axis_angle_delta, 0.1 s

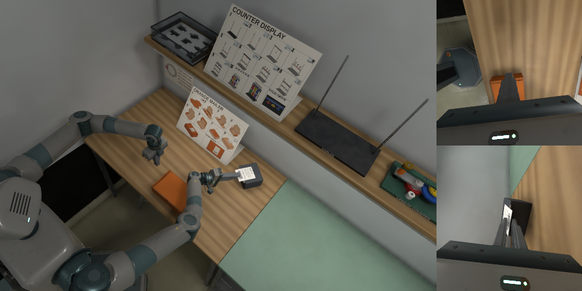R 910 -252 897, 81 -54 -24, -20 13 -97, 13. L 636 96 968, 0 0 -100, 100 2 0, 0. Base. Camera 143 -548 2308, 49 29 -82, 64 -76 11

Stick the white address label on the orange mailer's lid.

right position: -0.1 0.0 0.0; rotation: 0.09 1.00 -0.04 0.1; gripper: 1.0
left position: 0.0 0.0 0.0
base: 0.0 0.0 0.0
